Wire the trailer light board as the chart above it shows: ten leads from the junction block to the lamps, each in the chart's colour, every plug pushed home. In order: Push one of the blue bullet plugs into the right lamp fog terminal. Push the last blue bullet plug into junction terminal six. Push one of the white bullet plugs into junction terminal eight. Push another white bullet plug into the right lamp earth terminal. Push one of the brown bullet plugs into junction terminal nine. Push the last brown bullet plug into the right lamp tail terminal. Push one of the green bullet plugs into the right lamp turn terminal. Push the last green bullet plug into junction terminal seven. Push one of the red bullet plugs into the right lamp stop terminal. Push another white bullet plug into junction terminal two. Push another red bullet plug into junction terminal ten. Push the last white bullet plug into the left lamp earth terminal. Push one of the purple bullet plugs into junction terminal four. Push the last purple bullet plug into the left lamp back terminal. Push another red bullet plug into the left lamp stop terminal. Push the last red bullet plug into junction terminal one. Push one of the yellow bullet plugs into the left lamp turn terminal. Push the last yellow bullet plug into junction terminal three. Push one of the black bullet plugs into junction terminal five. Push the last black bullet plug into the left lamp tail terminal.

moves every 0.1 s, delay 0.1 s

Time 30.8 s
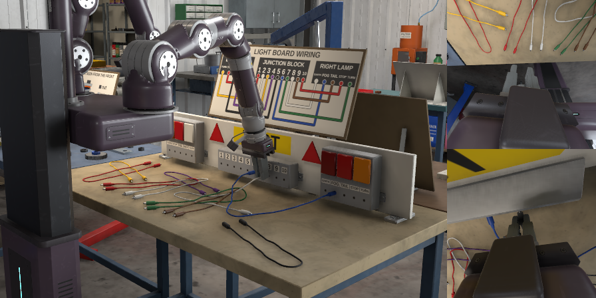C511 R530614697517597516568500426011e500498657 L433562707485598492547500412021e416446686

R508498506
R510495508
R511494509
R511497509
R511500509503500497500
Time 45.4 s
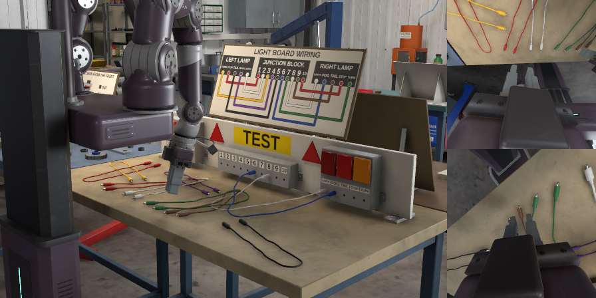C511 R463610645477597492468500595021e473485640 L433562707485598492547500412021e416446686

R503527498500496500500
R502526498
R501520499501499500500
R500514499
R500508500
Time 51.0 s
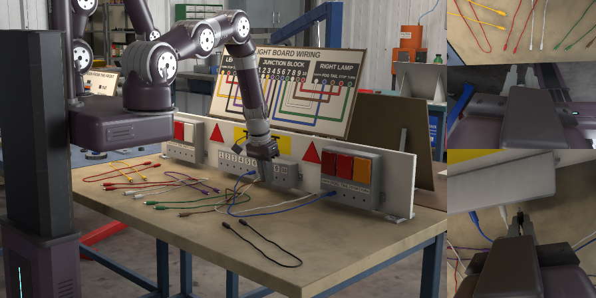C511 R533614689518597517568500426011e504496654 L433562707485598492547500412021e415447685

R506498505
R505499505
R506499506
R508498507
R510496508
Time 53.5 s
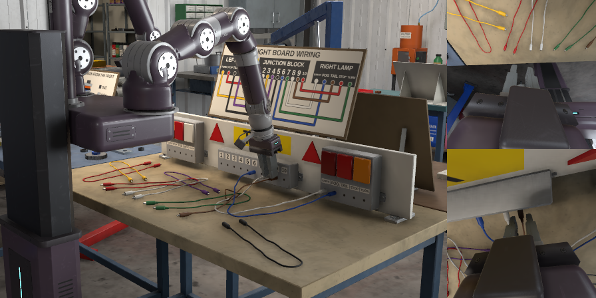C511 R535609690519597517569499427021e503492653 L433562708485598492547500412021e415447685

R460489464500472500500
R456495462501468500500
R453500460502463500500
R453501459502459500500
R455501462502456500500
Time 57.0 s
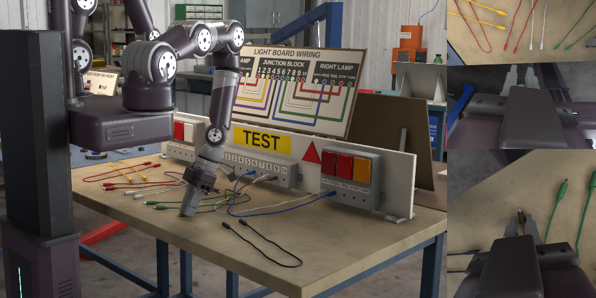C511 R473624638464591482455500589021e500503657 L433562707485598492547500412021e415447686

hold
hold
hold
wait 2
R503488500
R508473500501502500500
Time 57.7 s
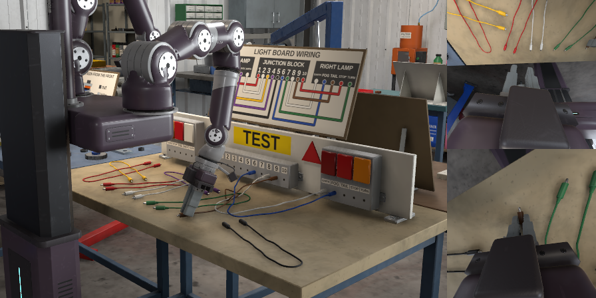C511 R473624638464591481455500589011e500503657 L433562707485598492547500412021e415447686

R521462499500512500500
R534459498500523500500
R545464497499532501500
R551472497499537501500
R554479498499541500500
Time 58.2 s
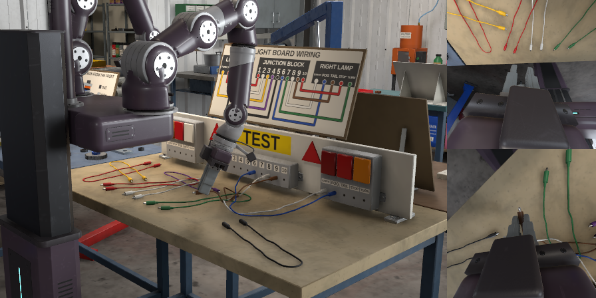C511 R487607639460591494483499599011e510485642 L433562707485598492547500412021e415447686

R555484499500543500500
R553489499500544500500
R551492499500545500500
R549494499500545499500
R548497499500544499500
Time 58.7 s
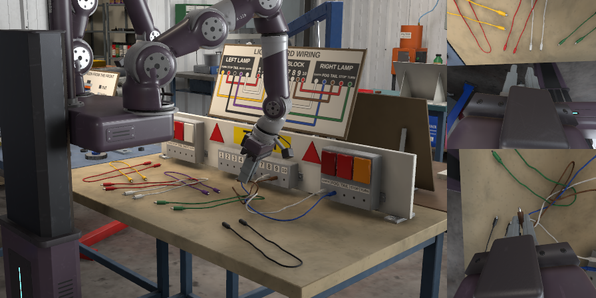C511 R515599639466591524558500582011e521479619 L433562707485598492547500412021e415447686

R547500500500544499500
R548502500500544499500
R549503500500544499500
R551505499500545499500
R553509500499545499500
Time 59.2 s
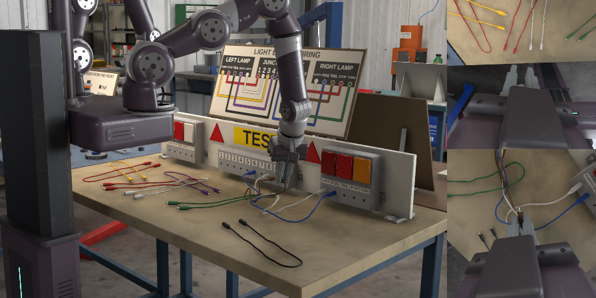C511 R541600639494591540599500514011e525481609 L433562707485598492547500412021e415447686

R555512501499544499500
R556517503500544499500
R554521505500542499500
R540521507500530499500
R525517508499517499500
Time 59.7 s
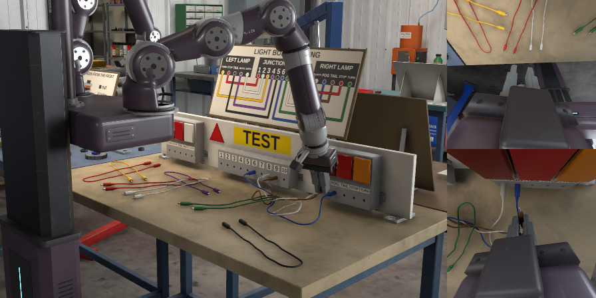C511 R570608640524592532579501438011e529492613 L433562707485598492547500412021e415447685

R512509506499507499500
hold
R499499501500500499500
hold
hold
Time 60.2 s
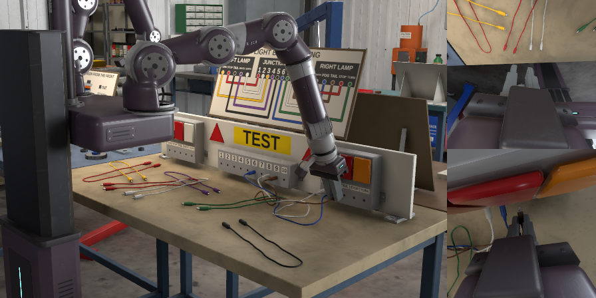C511 R577613642530591527568500426011e530498616 L433562707485598492547500412021e415447685

hold
hold
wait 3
R502499503
R506498506
R506498507
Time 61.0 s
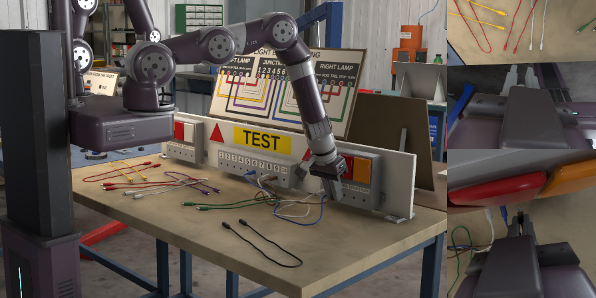C511 R578613643530591527568500426011e530499616 L433562707485598492547500412021e415447685

R505498506
R507498506
R508498507
R510496509
R511495510
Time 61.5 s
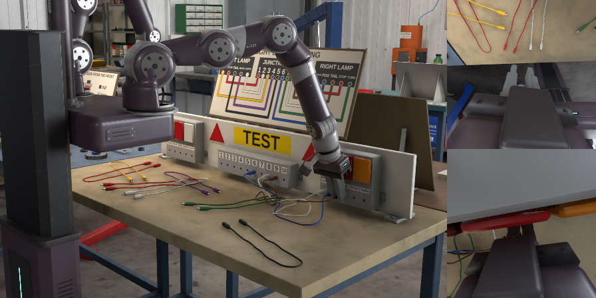C511 R580613645529592526568500426011e530501618 L433561707485598492547500412021e415447686

R511497509
R509501508
R508502507
R507501506
R503499503
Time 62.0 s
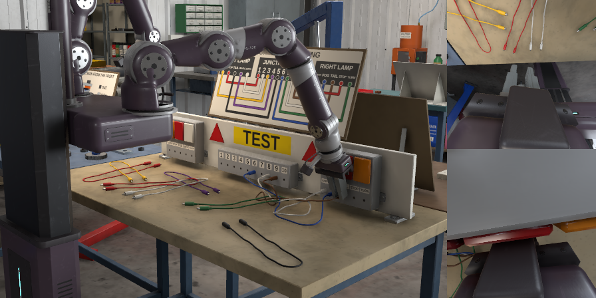C511 R581613646529592526568500426011e530502618 L433561707485599492547500412021e415447686

R500498500
R499497499
hold
hold
hold
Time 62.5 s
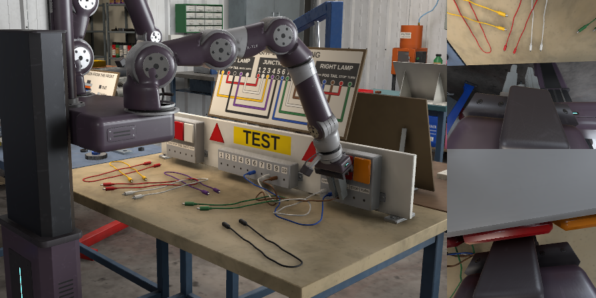C511 R581613646529592527568500427011e530501618 L433562708484598492547500412021e415447686

R499498500500500500510
hold
hold
hold
R498497499
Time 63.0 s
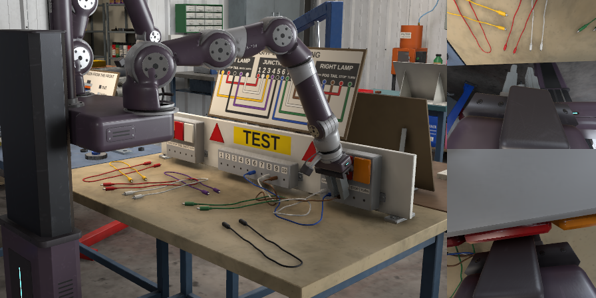C511 R582613646529592527568500426021e530501618 L433562707485598492547500412021e415447685

R492488497
R483479496500498499500
R465476497500485499500
R447480499500470500500
R437488502500460501500
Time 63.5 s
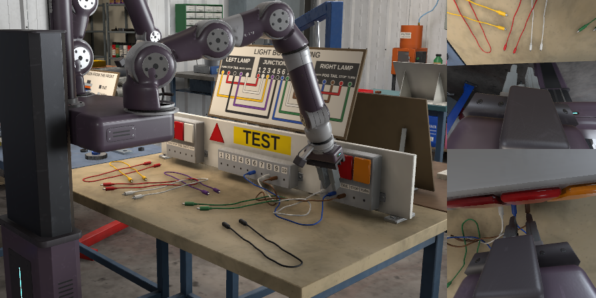C511 R572605645526591531578499437021e528492617 L433562707484598492547500412021e415447685

R434497504500455501500
R436501506500453501500
R439502506500452501500
R441502506500452501500
R442502505500452501500
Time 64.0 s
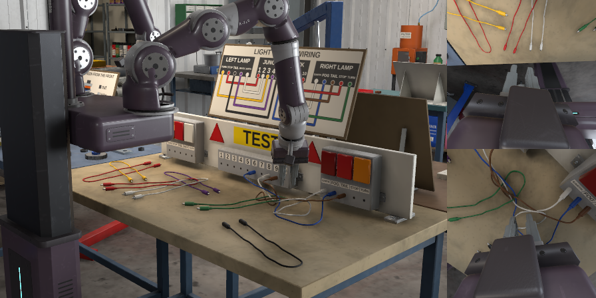C511 R541604648496592540599499513021e525484617 L433562707484598492547500412021e415447686

R443501505500452501500
R443501505500452501500
R441502505500452501500
R439502505500453501500
R437504506500453501500
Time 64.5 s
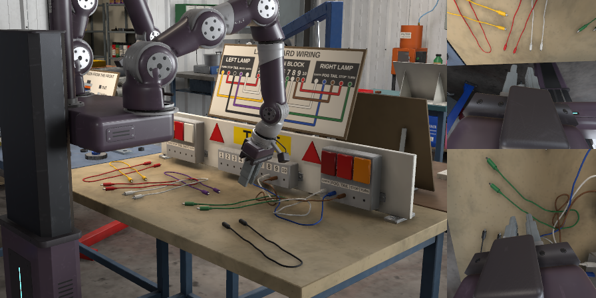C511 R508605651465592519547499588021e517484632 L433562707484598492547500412021e415447686

R439507505500455500500e472505546 Le500501500
R451510503500465500500e484505528 Le502498502
R467511500500477501500e482512526
R484508500500489501500e490509514
R495502499500496500500
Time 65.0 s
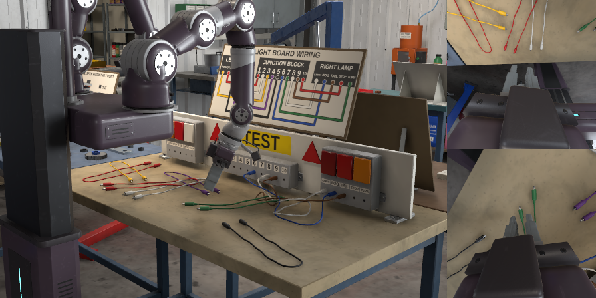C511 R487610653460591498495500600021e507487647 L433562708485598492547500412021e416446686

hold
R499499499
R499501499
R499510499
R500520498
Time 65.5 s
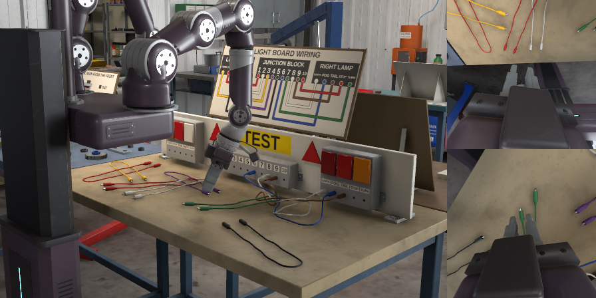C511 R487610652460592498493500600021e506488648 L433562707485598492547500412021e416446686

R500525497
R500526498
R500521499
R499514499
R499508499
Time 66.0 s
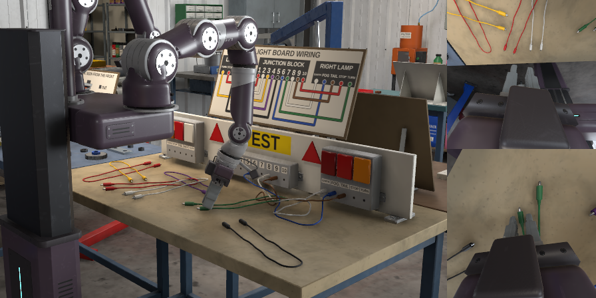C511 R487623652459591497493500600021e509500650 L433562707485598492547500412021e416446686

R500504499
hold
hold
R500502500500500500479
hold
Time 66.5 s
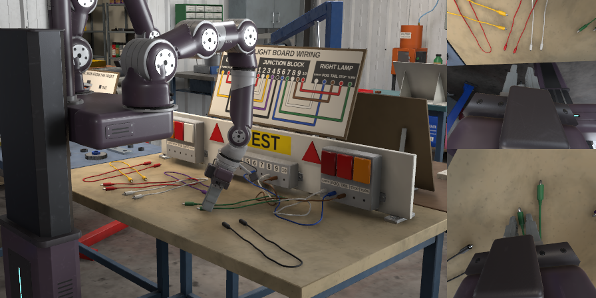C511 R487624652460591497494500600021e509502651 L433562707485598492547500412021e416446686

hold
hold
hold
hold
R503487499
R509471498501502500500
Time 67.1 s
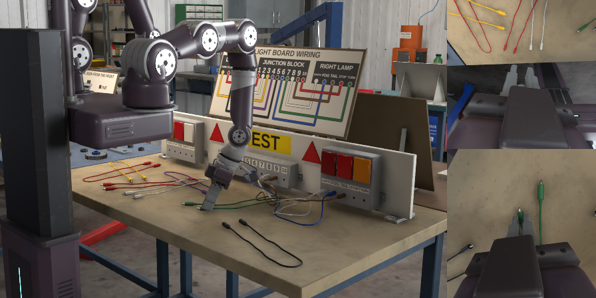C511 R487624652460591497493500600011e509502651 L433562707485598492547500412021e416446686

R522460494500511500500
R534459489499521500500
R546464485500529501500
R553472484500534501500
R557479483499538501500
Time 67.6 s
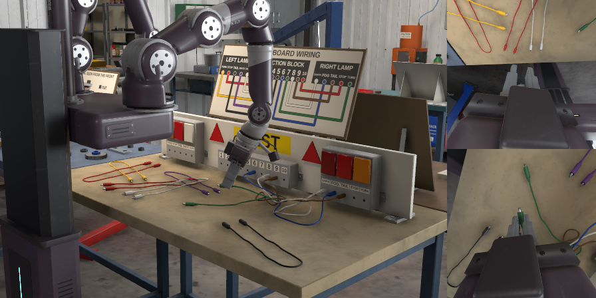C511 R504605648461591512527499596011e516485636 L433562707485598492547500412021e416446686

R558484484499541500500
R558488484500543499500
R557492484500545499500
R556496485500546500500
R556499485500546500500
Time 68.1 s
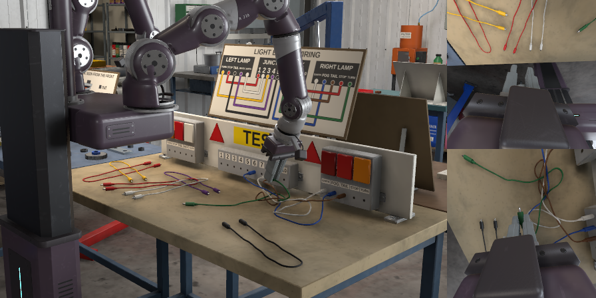C511 R534599640479591535587500550011e525480614 L433562707485598492547500412021e416446686

R557502484500546499500
R558505484499545499500
R560509484499545499500
R562512485500545499500
R562518488500544499500
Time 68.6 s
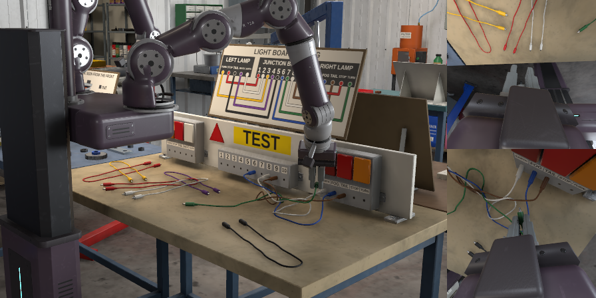C511 R565602632511592539595501470011e529485604 L433562707485598492547500412021e416446686

R557522492500540499500
R543521498499528498500
R527517503499516498500
R513509504500507498500
R504502502
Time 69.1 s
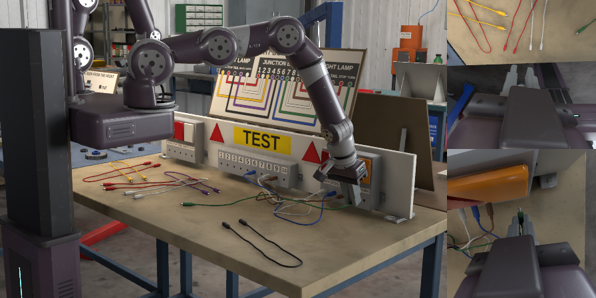C511 R588613630529592528568500427011e534501606 L433562707485598492547500412021e416446686

hold
hold
hold
hold
R498499500
hold
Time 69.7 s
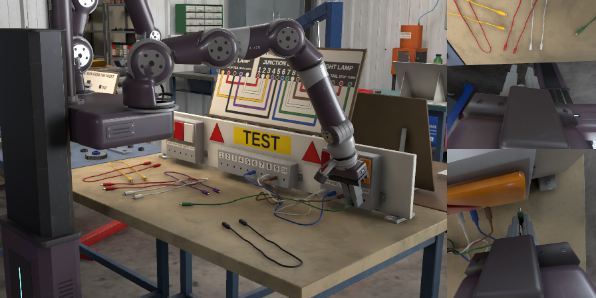C511 R588613630530591528568500427011e534502606 L433562707485598492547500412021e416446686

hold
hold
R498499500
hold
hold
hold
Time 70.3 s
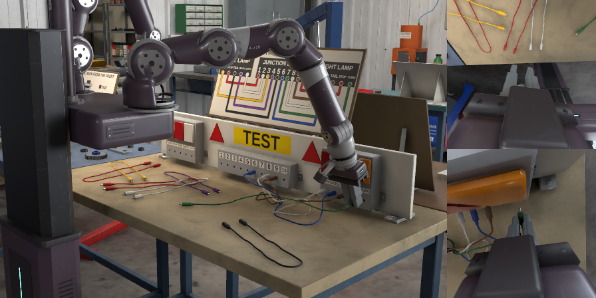C511 R588613630530591528568500427011e534502606 L433562707485598492547500412021e416446686

hold
R502498504
R506497507500501500500
R506497507
R505498506500500500500
R505499506
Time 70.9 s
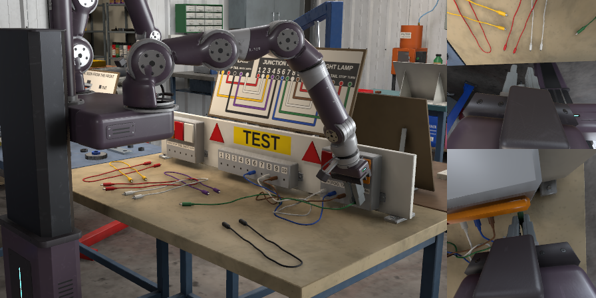C511 R590613632530591527567500426011e534503608 L433562707485598492547500412021e416446686

R507498507
R509496508
R510494509
R509497509
R508501508
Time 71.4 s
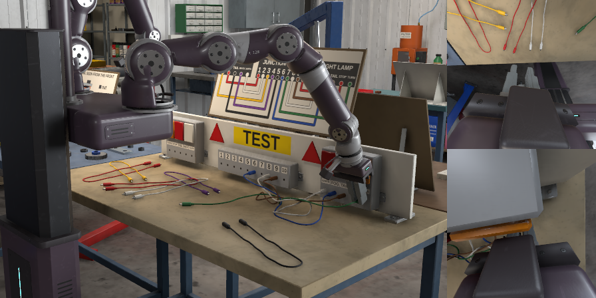C511 R592613634528592527567500426011e534505609 L433561707485598492547500412021e416446686

R508502508
R506501506
R502499503
R498497499
hold
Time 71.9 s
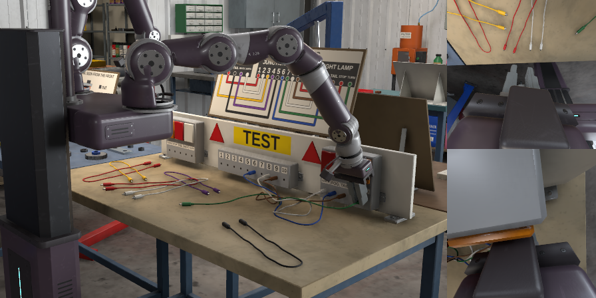C511 R593614634530592527567500426011e534506609 L433562707485598492547500412021e416446686

R497497499
R498497500
hold
hold
R498497500500500500510
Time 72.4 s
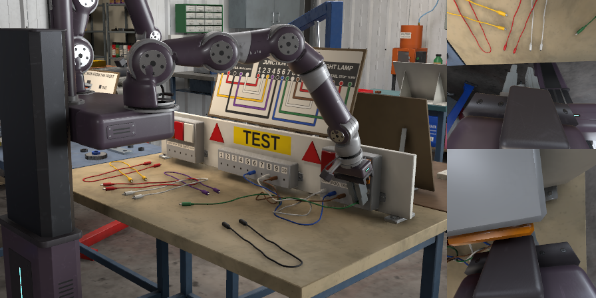C511 R593614634530591527568500426011e534505609 L433562707484598492547500412021e416446686

hold
hold
hold
R497497499
R491488498
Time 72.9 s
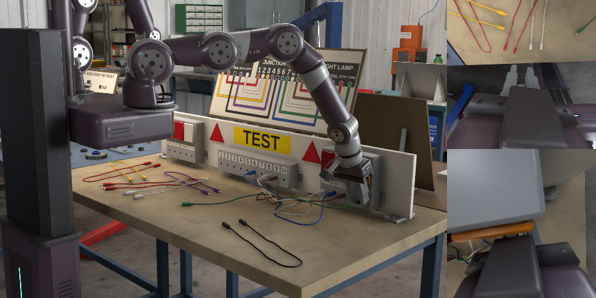C511 R592613634530591527568500426021e534504609 L433562707485598492547500412021e416446686

R482479498500498500500
R469477502500491500500
R456482506500482500500
R446488510499474501500
R439494514498469502500
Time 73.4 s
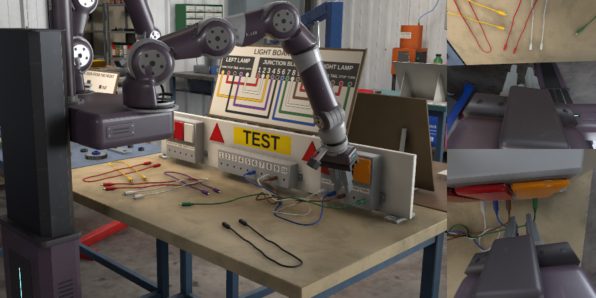C511 R579604635525591532579499439021e531492609 L433562707484598492547500412021e416446686

R436498516498466502500
R436501517497464501500
R435502517497461501500
R435502517497459501500
R435501517497458501500
